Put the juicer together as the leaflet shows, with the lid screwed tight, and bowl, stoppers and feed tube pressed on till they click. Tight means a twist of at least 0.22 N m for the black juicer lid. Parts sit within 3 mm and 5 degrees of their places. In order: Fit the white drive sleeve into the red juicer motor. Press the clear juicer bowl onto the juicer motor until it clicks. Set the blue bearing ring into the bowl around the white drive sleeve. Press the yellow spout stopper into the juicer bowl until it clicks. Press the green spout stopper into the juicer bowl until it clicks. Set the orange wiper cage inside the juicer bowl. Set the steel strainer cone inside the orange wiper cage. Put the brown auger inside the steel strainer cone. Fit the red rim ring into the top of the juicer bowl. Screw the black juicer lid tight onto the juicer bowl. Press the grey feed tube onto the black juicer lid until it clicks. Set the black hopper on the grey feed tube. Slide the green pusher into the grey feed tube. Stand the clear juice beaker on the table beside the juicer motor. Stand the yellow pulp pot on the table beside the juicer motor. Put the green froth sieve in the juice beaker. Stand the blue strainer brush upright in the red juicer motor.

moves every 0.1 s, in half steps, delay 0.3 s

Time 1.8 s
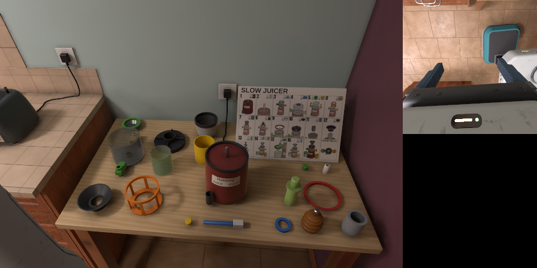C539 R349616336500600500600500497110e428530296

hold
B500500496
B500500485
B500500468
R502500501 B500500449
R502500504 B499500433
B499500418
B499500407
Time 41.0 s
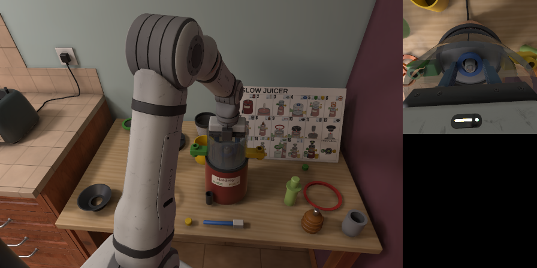C539 R514654412500600500599500489051e485538346

R498506499
R500504500
hold
hold
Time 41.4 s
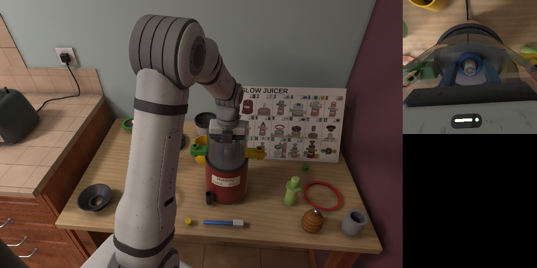C539 R514657412500600500599500489051e485539347

R500498500502500501514
hold
R500500500500500500500
hold
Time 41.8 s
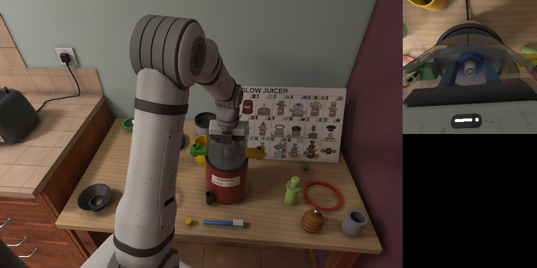C539 R514657412500600500599500489051e486539347

hold
R500488500
R500472500
R498444499
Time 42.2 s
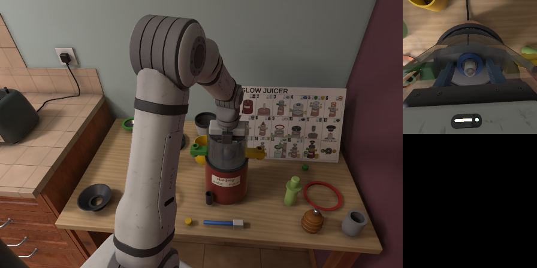C539 R514657412500600501599500489065e486539347

R498412499
R500392500
R500390500
R495408494497496500500
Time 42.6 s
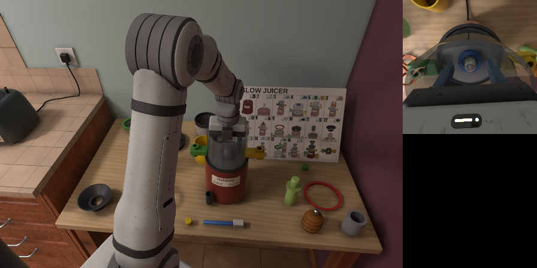C539 R514651412500600501599500489065e484537344

R485432484494488501486
R464456461487470501500
R441474435480450497500
R427488417474436496500
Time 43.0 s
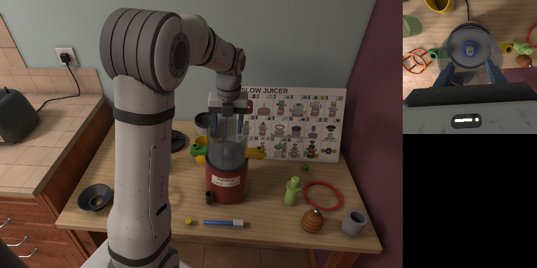C539 R513630412500600500600500490065e480533334

R420498409470430493500
R425520413471432489500
R430544417475434487500
R441570432479444487500
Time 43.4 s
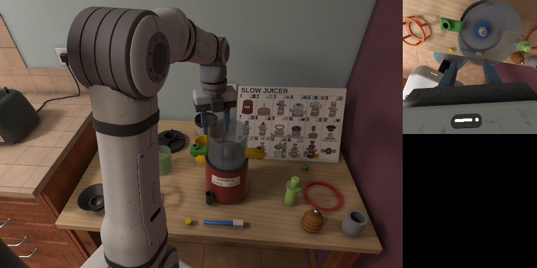C539 R504623402502599490599500516051e474530325

R456588448485458489500
R470594466490472493500
R479590477494480495500
R485588484497486498500
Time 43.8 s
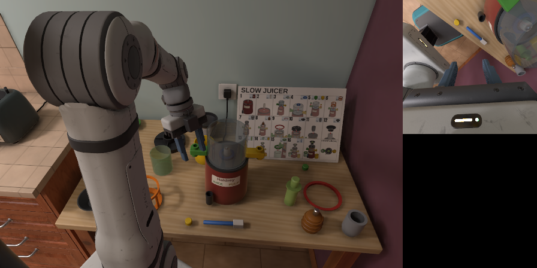C539 R489629384519595476579499561051e468528318

R487588488497490498500
R490588490498492499500
R493588492498492499500
R495590494
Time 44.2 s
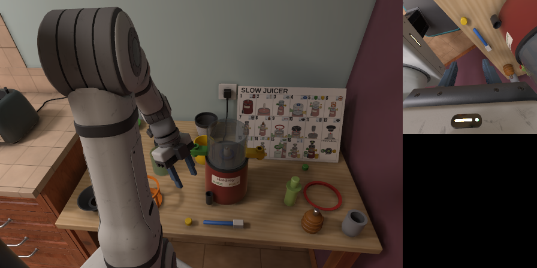C539 R482651377530592475564500577051e466530328

R496590495501496498500
R497588498
R497582498500498500500
R498568499
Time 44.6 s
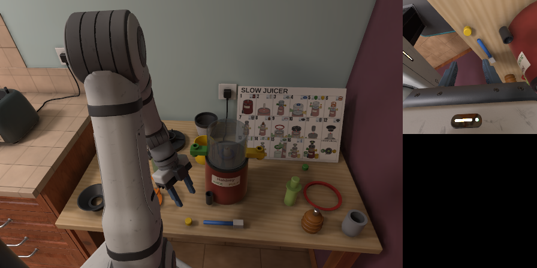C539 R481670375533591475560500580051e465536345

R500548500
R500526500
hold
hold
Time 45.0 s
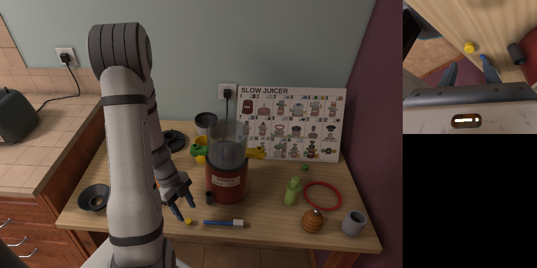C539 R480688374534591475559500581051e463546362

hold
hold
R501518498
R504536498500500500486
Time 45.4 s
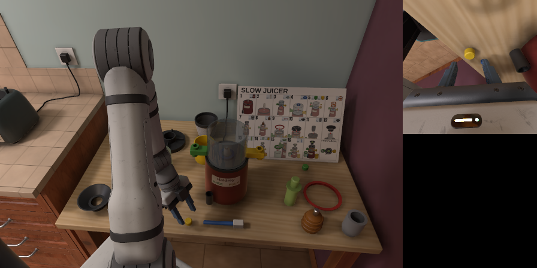C539 R480691374534591475559500581051e462548365

R503542500
R502536501
R500522500
hold
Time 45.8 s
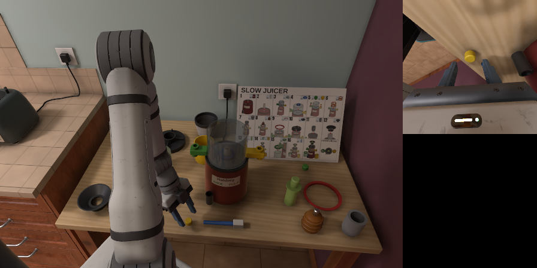C539 R481695374534591475559500581051e462551369

hold
R498498499501500498480
hold
hold
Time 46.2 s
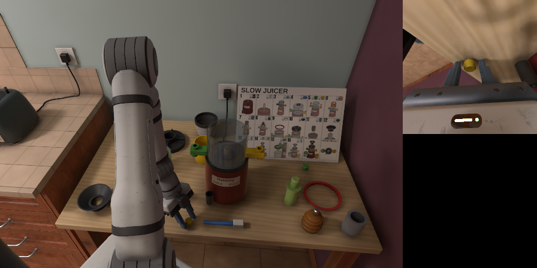C539 R481700374534591475559500581037e462555374

hold
hold
hold
R501484498500500500490
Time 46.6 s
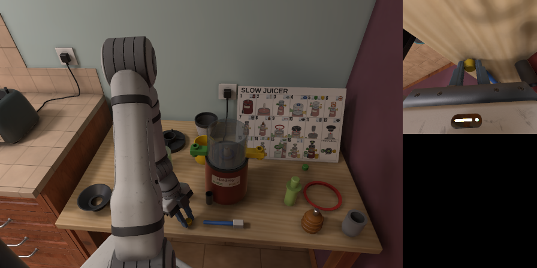C539 R481700374534591476559499581023e462555374

R503462500
R503430500
R503402500
R506384499500502500500
R510376500498504499500
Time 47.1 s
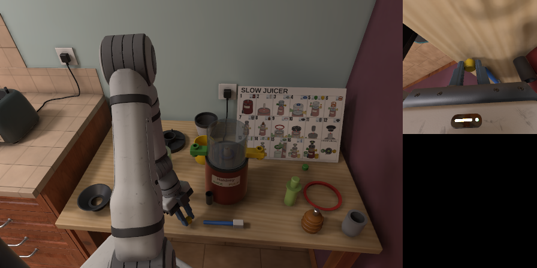C539 R481696374534591476559499581022e462552370

R517374500498508499500
R524376500498510499500
R538380503498514499500
R551386505498520499500
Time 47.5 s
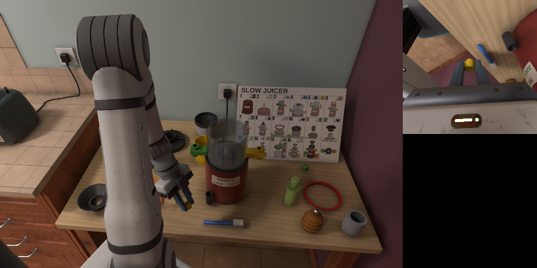C539 R482673374534591476560499580022e465537347

R571404505498528499500
R592422506500534500500
R607440513498542499500
R611452524498546499500
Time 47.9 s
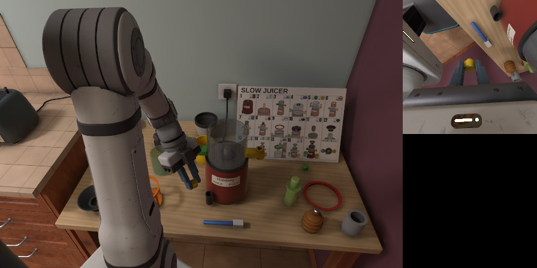C539 R488651374532591473566499575022e468530325

R608460542500548497500
R603460555500550497500
R593460570500550497500
R582462584498548499500
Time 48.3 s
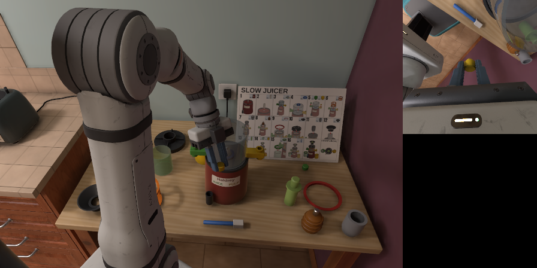C539 R510634377521591464586500551022e473530324

R572474592498546499500
R563490593501542498500
R549524578501534498500
R536556556500526500500
